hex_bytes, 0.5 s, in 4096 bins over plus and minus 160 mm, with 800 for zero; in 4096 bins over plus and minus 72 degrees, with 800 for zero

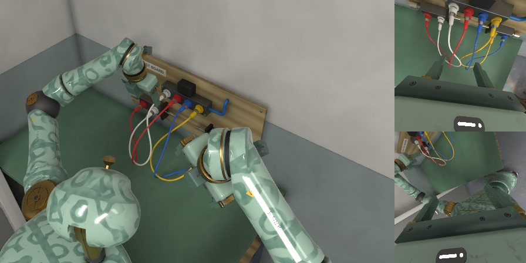R 14 618 504, -22 85 48, 56 52 -65, 110. L -140 821 988, 18 95 26, 82 0 -58, 66. Base. Camera 1943, 1 70 71, 100 -2 0

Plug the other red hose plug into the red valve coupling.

8008008008008008000007657FC783800800800657800800800
